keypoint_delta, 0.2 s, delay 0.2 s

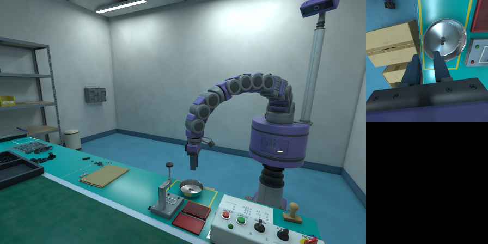R 61 403 813, 2 100 1, -32 1 -95, 28. Base. Camera 520, 0 21 98, 100 -1 0

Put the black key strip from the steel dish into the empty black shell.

R490528464504500496490499502 B500500500
